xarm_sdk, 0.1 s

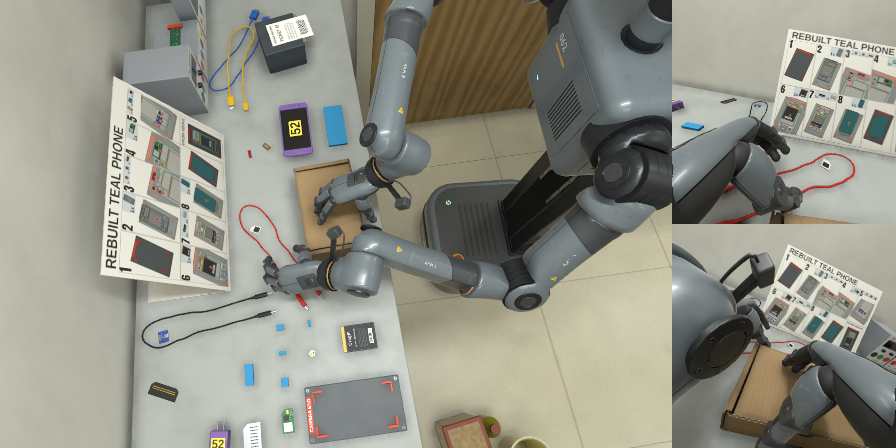R 564 173 931, 6 23 -97, 99 -10 4, 96, tips 17 -11 122, 29 104 124, 6 107 124, -18 108 121. L 709 248 905, 34 -62 -70, -89 -46 -2, 48, tips 17 -14 123, 26 -79 125, 6 -79 124, -15 -79 121. Base. Camera 574 501 1792, 2 -34 -94, -100 6 -4
right.set_servo_cartesian([563.8, 172.6, 931.0, 177.7, -13.7, 84.6])
right.set_gripper_position(850)
right.move_thumb(16.7, -11.4, 122.3)
right.move_index(28.9, 104.3, 124.0)
right.move_middle(5.6, 106.5, 124.4)
right.move_ring(-18.1, 108.4, 120.6)
left.set_servo_cartesian([708.7, 247.5, 905.5, -178.4, -45.4, -63.5])
left.set_gripper_position(428)
left.move_thumb(16.8, -14.1, 123.3)
left.move_index(26.5, -78.9, 124.9)
left.move_middle(5.6, -78.9, 124.3)
left.move_ring(-15.5, -79.1, 121.0)
base.move(0.0, 0.0, 0.0)

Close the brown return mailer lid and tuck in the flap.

right.set_servo_cartesian([561.7, 173.2, 925.9, 178.9, -13.8, 84.3])
right.move_thumb(16.9, -11.6, 122.5)
right.move_index(28.5, 104.4, 124.0)
right.move_middle(5.6, 104.9, 124.7)
right.move_ring(-17.1, 97.9, 122.6)
left.set_servo_cartesian([709.2, 247.6, 905.0, -178.4, -45.3, -63.4])
left.set_gripper_position(426)
left.move_thumb(17.0, -14.4, 123.3)
left.move_index(26.9, -78.9, 124.8)
left.move_ring(-15.7, -79.2, 121.1)
